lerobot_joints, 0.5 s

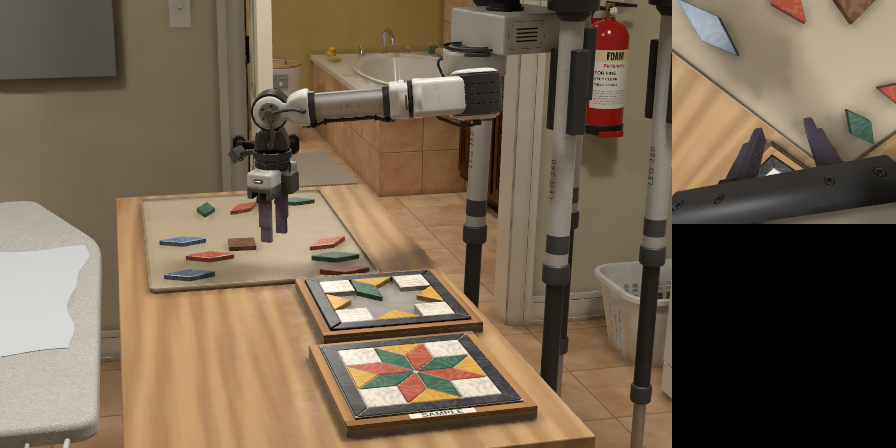R joints -63 101 95 91 79 85 22, 766 165 91, 0 0 -100, -76 -65 0, 49. Torso joints 652. Base. Camera 1436 1832 655, -41 -86 -29, -90 43 0
{"j1.pos": -63.0, "j2.pos": 100.9, "j3.pos": 94.7, "j4.pos": 91.4, "j5.pos": 79.2, "j6.pos": 85.5, "j7.pos": 21.7, "grip.pos": 44, "t1.pos": 652.5, "forward.pos": 0.0, "left.pos": 0.0, "turn_left.pos": 0.0}

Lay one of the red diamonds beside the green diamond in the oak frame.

{"j1.pos": -47.0, "j2.pos": 99.3, "j3.pos": 96.4, "j4.pos": 82.5, "j5.pos": 79.9, "j6.pos": 85.1, "j7.pos": 9.4, "grip.pos": 44, "t1.pos": 653.3, "forward.pos": 0.0, "left.pos": 0.0, "turn_left.pos": 0.0}
